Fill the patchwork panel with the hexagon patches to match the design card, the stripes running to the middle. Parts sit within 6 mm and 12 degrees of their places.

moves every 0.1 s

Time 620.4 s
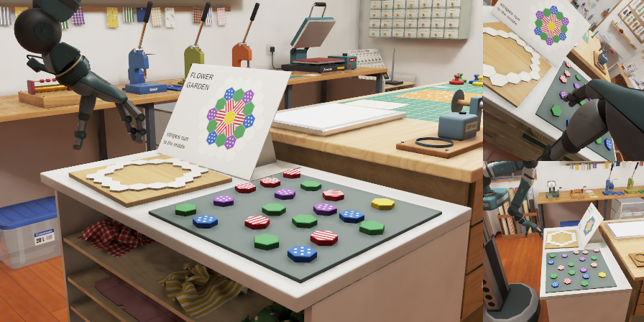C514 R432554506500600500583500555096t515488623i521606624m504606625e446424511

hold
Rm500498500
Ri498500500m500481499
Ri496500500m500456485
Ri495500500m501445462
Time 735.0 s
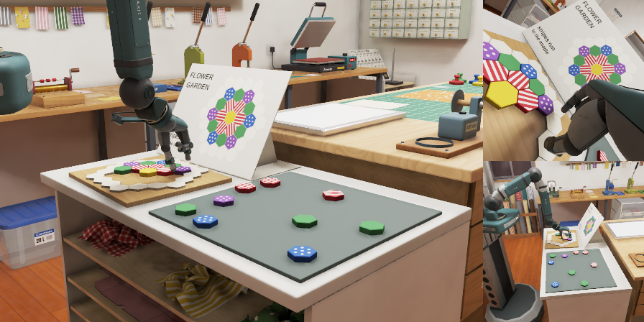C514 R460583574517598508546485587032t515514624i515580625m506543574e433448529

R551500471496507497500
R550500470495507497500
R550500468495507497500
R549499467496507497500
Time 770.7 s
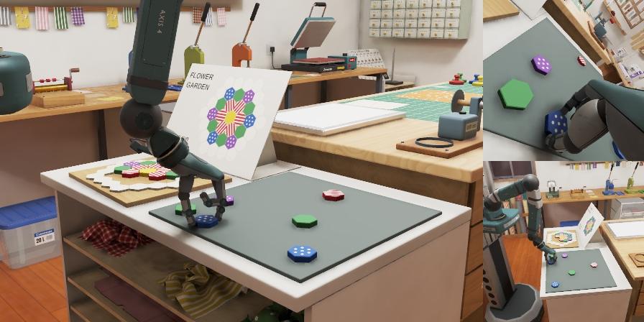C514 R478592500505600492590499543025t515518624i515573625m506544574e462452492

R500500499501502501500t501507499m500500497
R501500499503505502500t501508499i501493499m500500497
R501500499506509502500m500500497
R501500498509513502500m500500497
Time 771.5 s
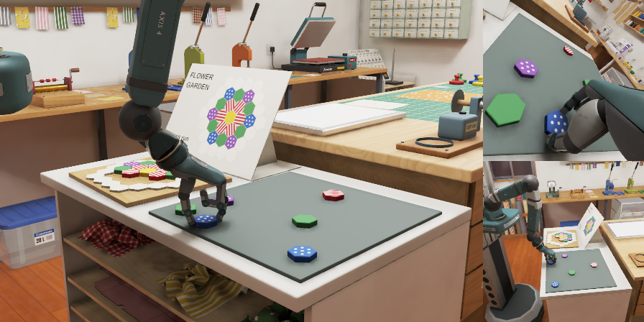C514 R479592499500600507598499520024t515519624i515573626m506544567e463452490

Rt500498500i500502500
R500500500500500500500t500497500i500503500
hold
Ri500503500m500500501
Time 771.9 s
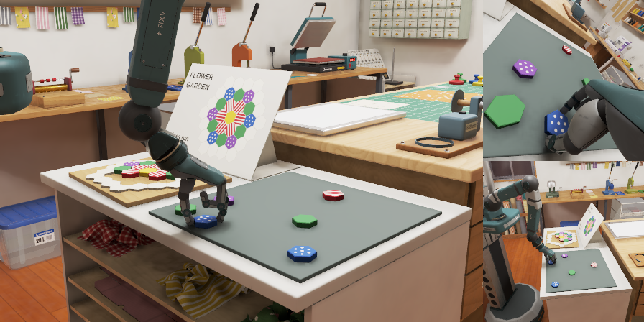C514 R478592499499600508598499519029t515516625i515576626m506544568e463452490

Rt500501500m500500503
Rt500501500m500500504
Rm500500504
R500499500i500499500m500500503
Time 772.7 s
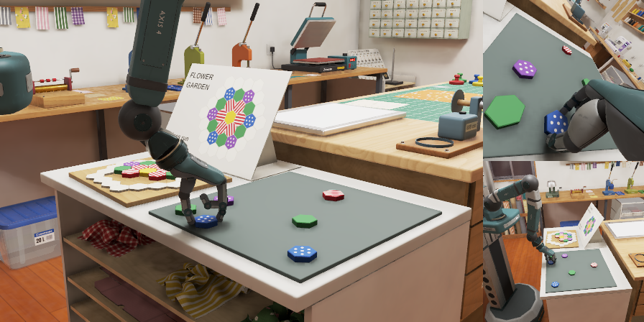C514 R478592499499600508598499519024t515519625i515573626m506543574e463452490

Rt501507499i501492498m500500497
hold
Rt501509498i501491498m500500497
Rt500509499m500500497
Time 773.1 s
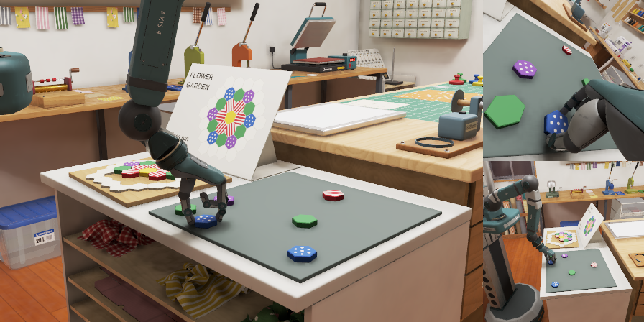C514 R478592499499600508598499519024t515519625i515572625m507544570e463452490

R500498500
R500494500m500500497
R500488500
R499481502500499500500m500500497
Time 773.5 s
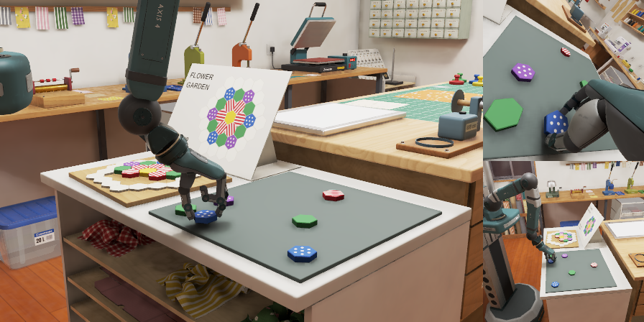C514 R478588499499600508598499519024t515519625i515572625m507544567e462450489

R495480508500497500500
R490485518500494500500
R484492529500490499500m500501499
R478497540500486499500
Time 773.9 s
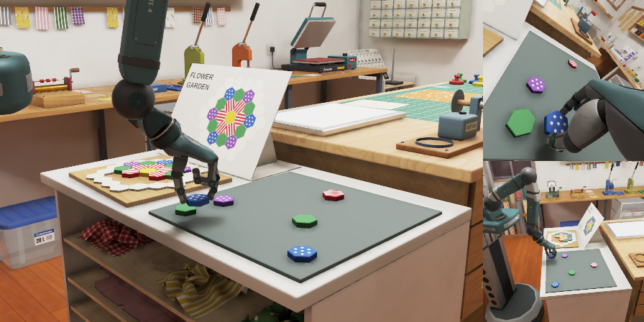C514 R473583508499600508596498530024t515519625i515572625m507544565e456443494

R473499547501484498500
R470500550501483498500
R469500551501483499500
R468500551502483499500
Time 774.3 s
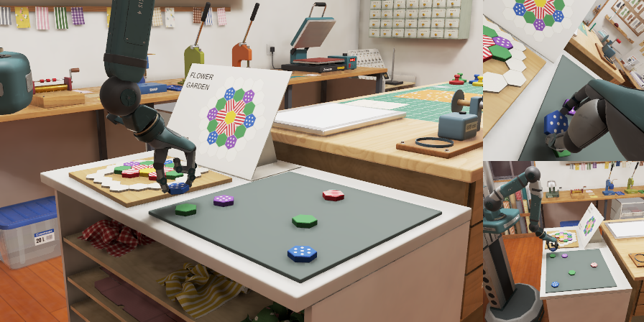C514 R463582525500600508587496550024t515519625i515572625m507545565e448444510

R467500551502483499500
R465500550502482499500
R464500550502483499500
R463500549502483499500
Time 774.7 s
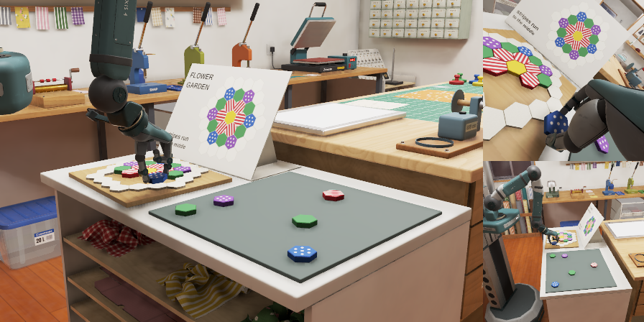C514 R447582548500599510570493571024t515519625i515572625m507545565e436444524

R463500548502484499500
R462500547502484499500
R460500546502485500500
R459500545502485500500
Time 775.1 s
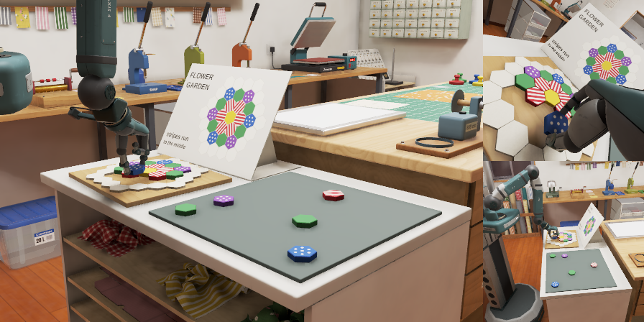C514 R431582566498599512552490585024t515519625i515572625m507545565e422445533

R461501541502487500500
R464501535501489500500
R471502527501491500500
R480504517501494500500
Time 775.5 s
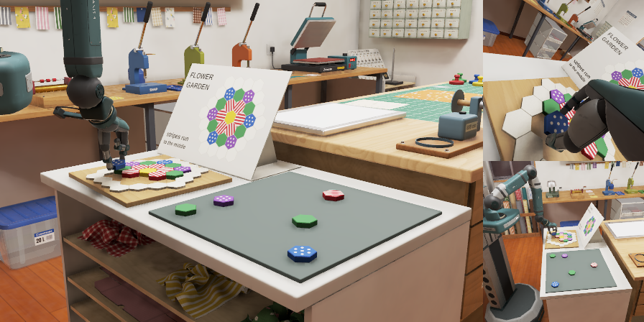C514 R418583579497599513538489592024t515519625i515572625m507545565e411446539

R489505509
hold
R498501501
hold
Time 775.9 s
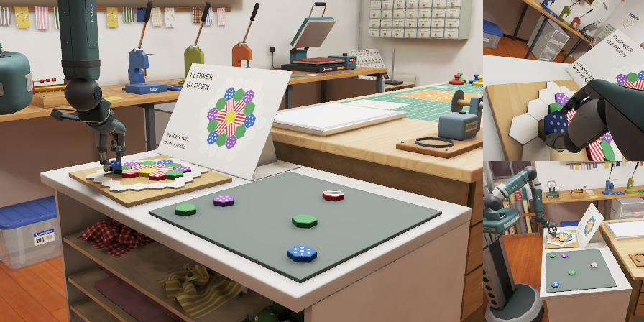C514 R416584581497599513537489592024t515519625i515572625m507545565e409448540

hold
hold
R500502500499501501500
R500504500498501502500
R500507500
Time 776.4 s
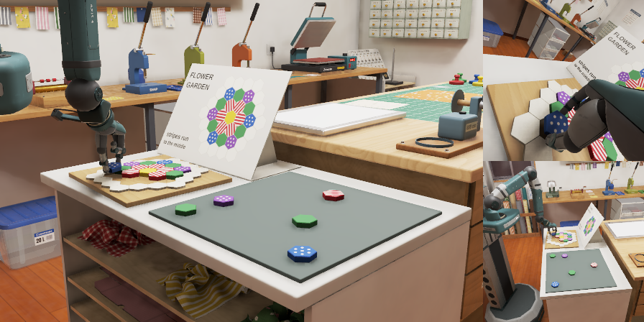C514 R416586581495599512538491592024t515519625i515572625m507545565e409448540

R500508500
R500507500
R500505500
hold
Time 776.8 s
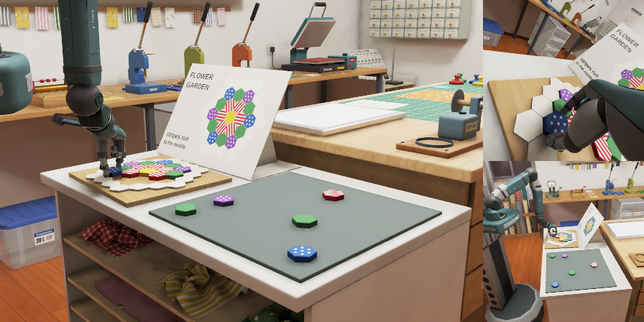C514 R416588581495599511538491592024t515519625i515572625m507545565e409451542

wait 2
Rt500505499i500496499
Rt500501500i500499500
Rt500498500i500502500
Rt500496500i500504500
Rt500494500i500507500m500499502
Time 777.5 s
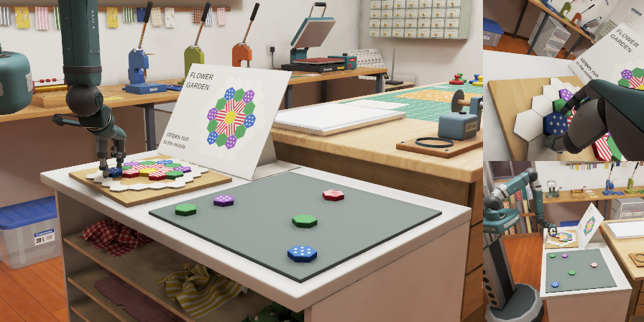C514 R416588581495599512538491592029t515516625i515576625m507545565e409451542

Rt500496500m500499505
Rm500499507
Rt500500499i500501500m500500506
Rm500500504
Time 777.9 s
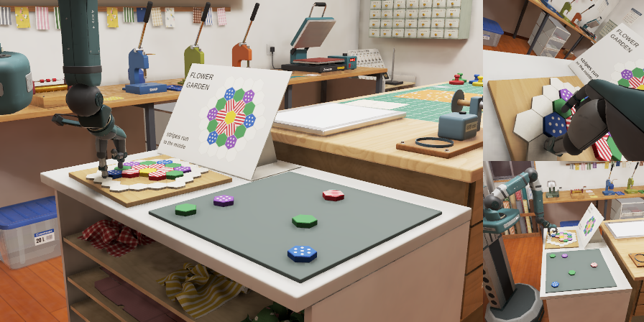C514 R416588581495599512538491592033t515513624i515580625m507543572e410451542

R500499500t500501500
R500495500m500500501
R501489500
R503486499500501500500m500500501
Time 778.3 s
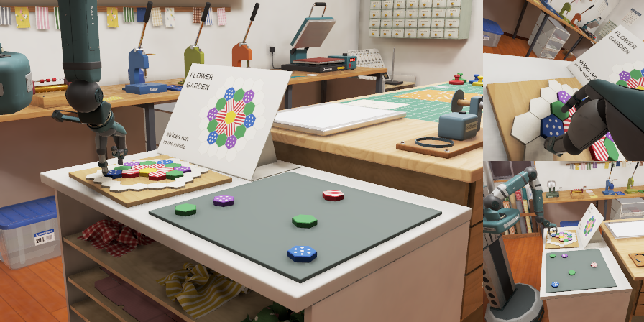C514 R416586581495599512538491592033t515514625i515580625m507543574e409449541

R508487496500503501500
R518492492500506501500
R530497487500509501500
R541499484500513502500
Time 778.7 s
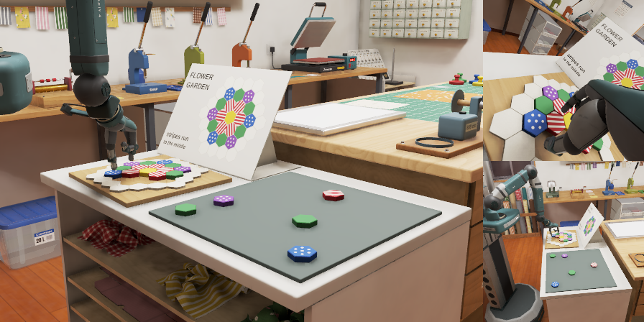C514 R423583578495599512546492589033t515514625i515580625m507543574e414445537

R550499481500516502500
R555500481500516502500
R557500481500516502500
R557500481500516502500
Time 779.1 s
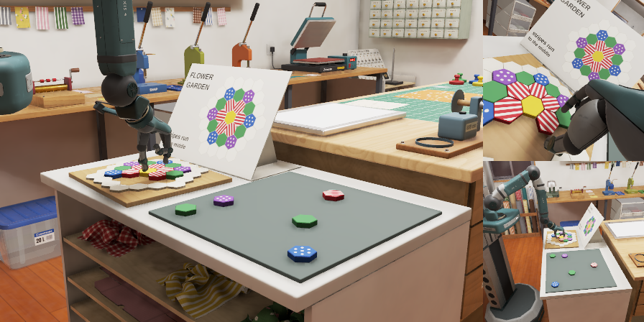C514 R448583570494599514567494574033t515514625i515580625m507543574e427445531

R557500482501516502500
R558500482501515502500
R558500482501515501500
R558500482501514501500
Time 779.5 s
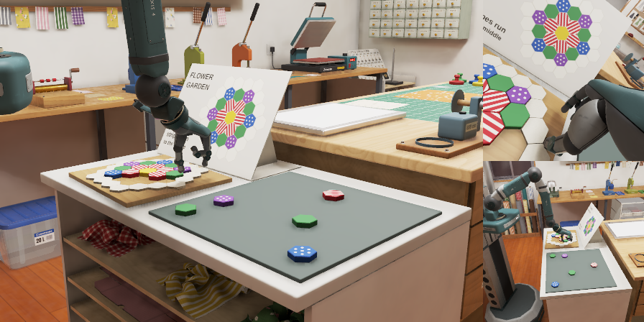C514 R468583565494599516580495559033t515514625i515580625m507543574e438446523

R557500481501513501500
R557499481501513501500
R557499480501512501500
R556500480501512501500
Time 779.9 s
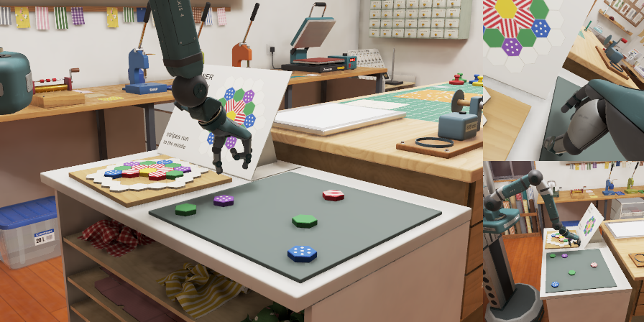C514 R492582559495598518590496543033t515514625i515580625m507543574e448449515

R555500479501511501500
R555499478501511501500
R555500477501511501500
R555500476501510500500
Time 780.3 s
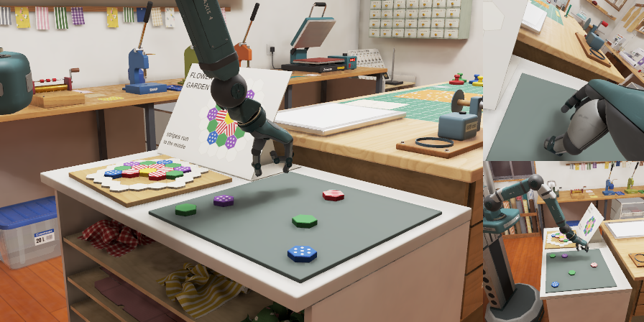C514 R515583551496598521596498527033t515514625i515580625m507543574e455454508

R554500475501510500500
R552500475501510500500
R550501474501509500500
R544504476501508500500
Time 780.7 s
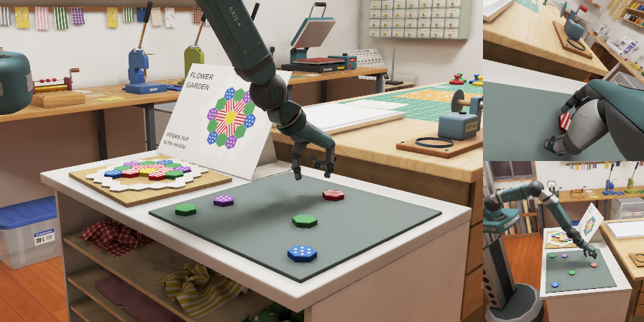C514 R540583540498597523599499512033t515514625i515580625m507543574e462462501

R535508480501506500500
R523513486500504500500
R512517492
R505517497
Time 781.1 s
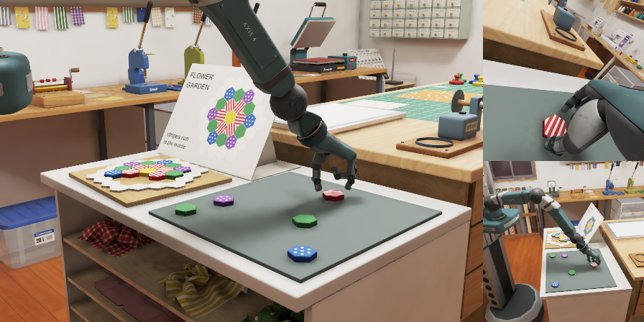C514 R548589536499597523600500507033t515514625i515580625m507543574e466471497

R501513499
R500508499
hold
hold
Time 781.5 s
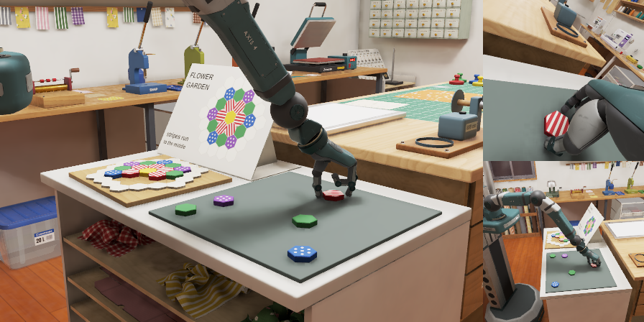C514 R548592536499597523600499508033t515514625i515580625m507543574e466475497

hold
Rt500505500i500495500
hold
Rt500505500i500495500
Rt500504500i500495500
Rt500504500i500495500
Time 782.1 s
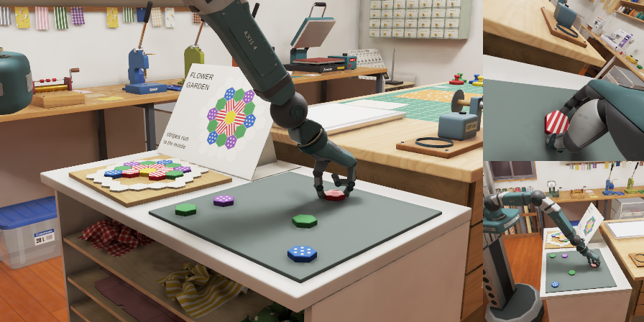C514 R548592536499597523600499508024t515519625i515574626m507543574e466475497

Rt500502499i500498499
Rt500506499i501494499m500500498
Rm500500497
R500500500499499500500t501507499i501493499m500500497
R500500501497497500500m500500497
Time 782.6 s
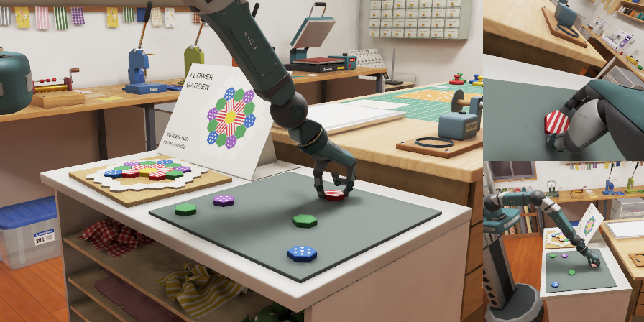C514 R548592536499598522600499509024t515520624i515573625m507543571e466475497

R500500501495493499500m500500497
R500499502492490499500m500500497
R500499502491488499500
R500499502491487498500t500507499m500500497
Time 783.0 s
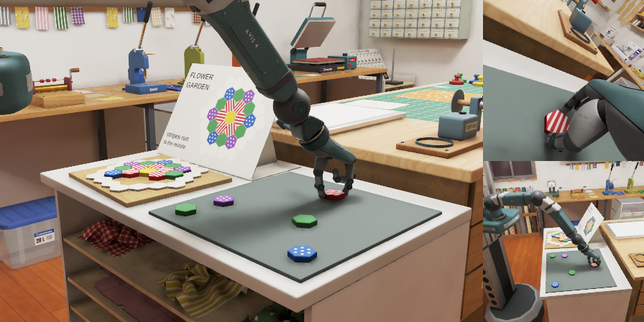C514 R548592536498599511597499523024t516520624i515573625m507543568e466475498

R499500502491487497500
R500500502491487497500
R500500502492488498500m500501498
R499500501494491498500
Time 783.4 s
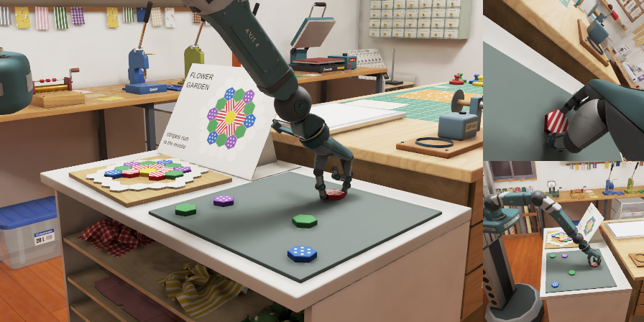C514 R548592536501600499592499539024t516520624i515573625m507544565e466476499

R499500500496494498500t500503500i500497500m500500499
Rt500499500i500499500m500499501
R500500500500500499500t500498500i500502500
R499500500501500498500t500498500i500502500
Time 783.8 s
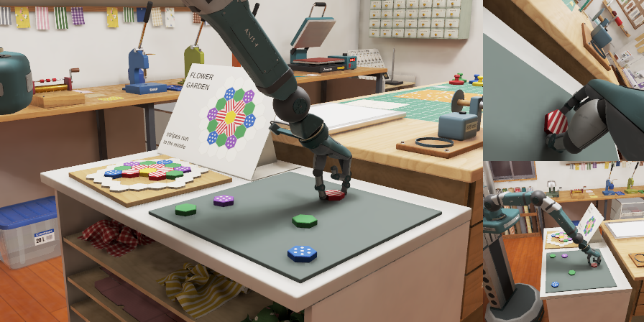C514 R548592536504600497590498544026t515518624i515575625m507543565e466475499

R499499500501500498500t500505499i500496499m500500508
Rt500509499i501491499m500500505
Ri501492499m500501501
Rm500500497
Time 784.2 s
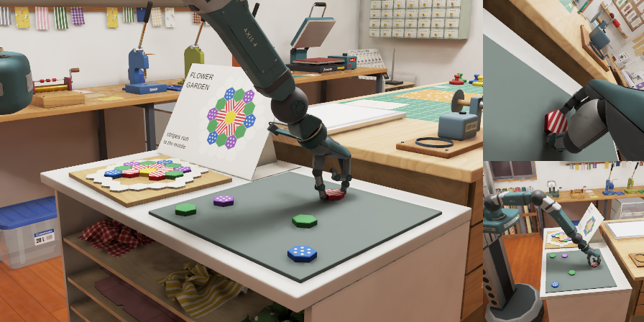C514 R548591536505600497590496544024t515520624i515574625m507544569e466475499

R500498500m500500497
R500494500m500500497
R499488500
R498481501
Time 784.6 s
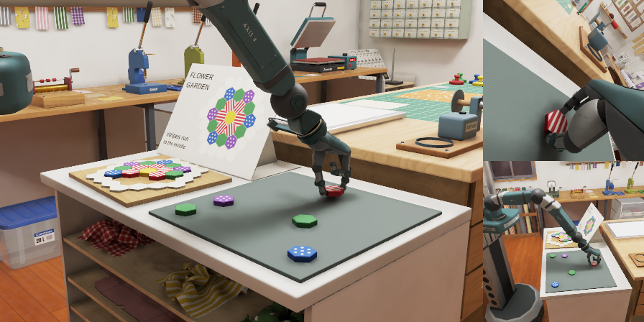C514 R548588536505600497590496544024t515520624i515574625m507544566e465473499

R491479505500499500500m500501498
R481485511500497500500
R469492517500496499500
R459497521501494499500
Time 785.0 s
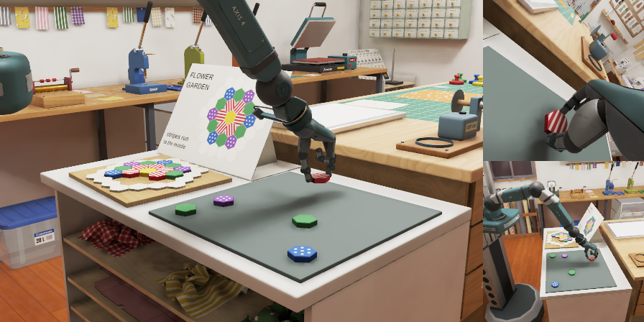C514 R538583541507600498588495548024t515520624i515574625m507545564e462463501

R452499523501493499500
R448500524501492499500
R447500524501492499500
R446500523501491499500
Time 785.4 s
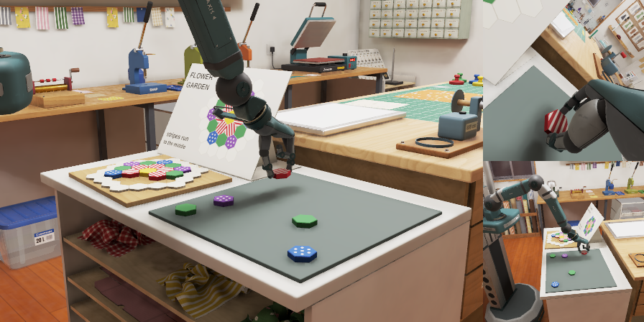C514 R519582549509600500582493556024t515520624i515573625m507545564e456455508

R446501523501491499500
R445501522501491499500
R445500520501491499500
R444500519501490499500
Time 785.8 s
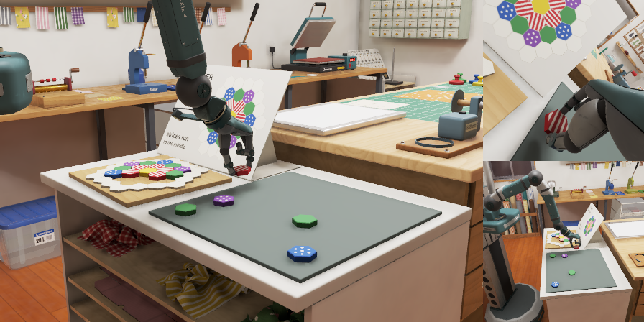C514 R494582558511599503573490568024t515520624i515573625m507545564e448450515

R443500518502490499500
R443501517502490499500
R443501517502489499500
R443500516502489499500
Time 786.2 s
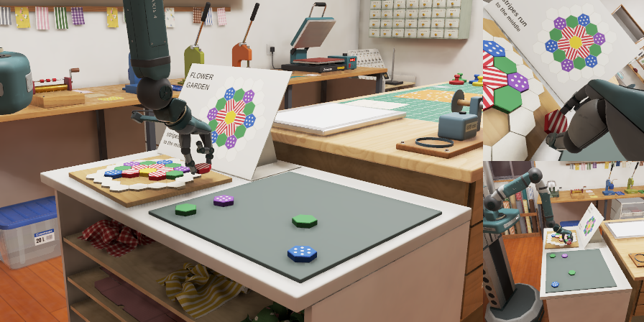C514 R470582564513599508561486578024t515520624i515574625m507545564e439448523

R443500515502488499500
R443500515502488499500
R443501515502488499500t501507499
R445501514502488499500
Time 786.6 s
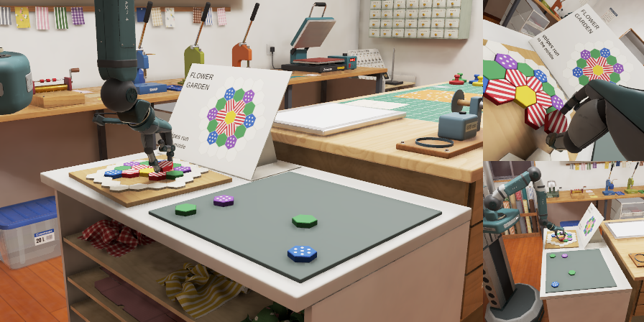C514 R450582569513598512548483586024t515520624i515573625m507545564e429447531

R453502512502489500500
R464505510502492500500
R477506507501495500500
R488506504501497500500
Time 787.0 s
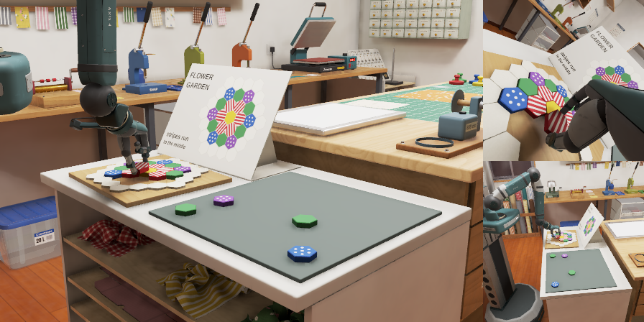C514 R434584573512598516537481591024t516520624i515573625m507545564e421449537

R495504502
hold
hold
hold
R500502499
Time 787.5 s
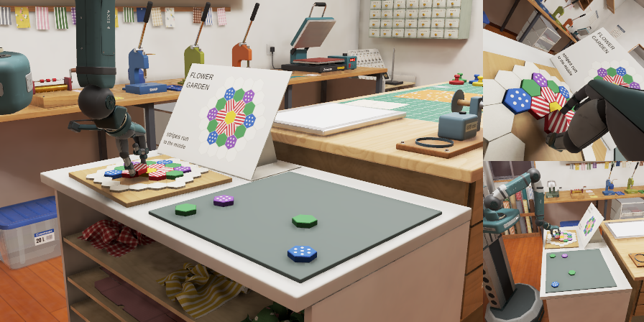C514 R433585573512598517536480591024t516520624i515573625m507545564e420451538

R500504499499500500500
R500507499
R500508500
R500507501
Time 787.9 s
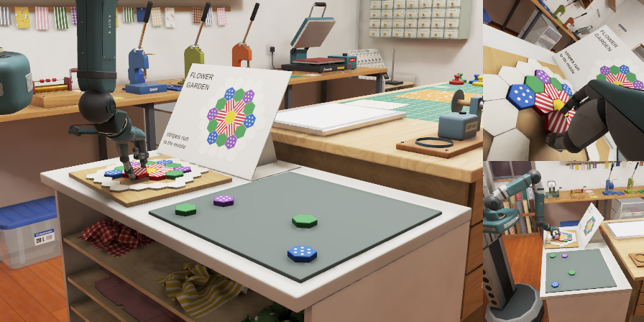C514 R433588573512598516536481591024t516520624i515573625m507545564e421453538

R501505502
hold
R500501500
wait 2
Rt501504500i500497500
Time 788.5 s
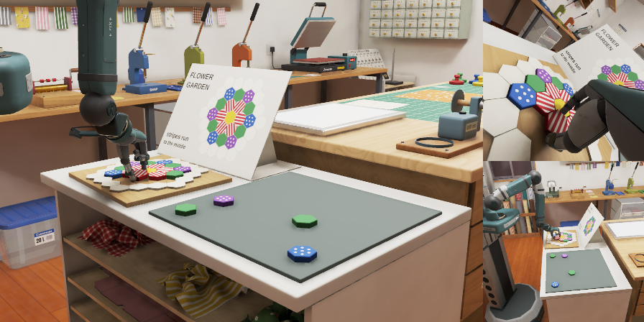C514 R433589574512598516536481591024t516520624i515574625m507545564e421454539

Rt500501500i500500501
Rt500498500i500502500
Rt500496500i500504500
Rt500495500i500504500
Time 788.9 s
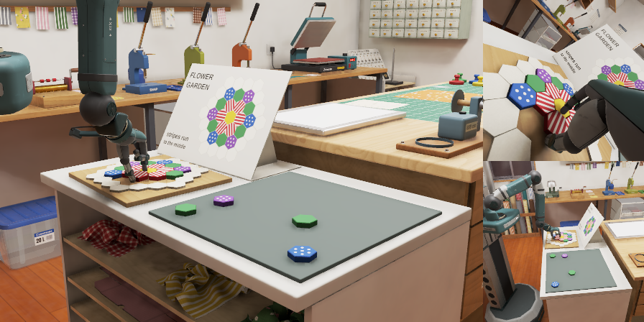C514 R433589574512598516536481591029t516517625i515577626m507545564e421454539

Rt500496500i500503500m500500502
Rt500497500m500499503
Rt500497500
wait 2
Rt500498500
R500499500
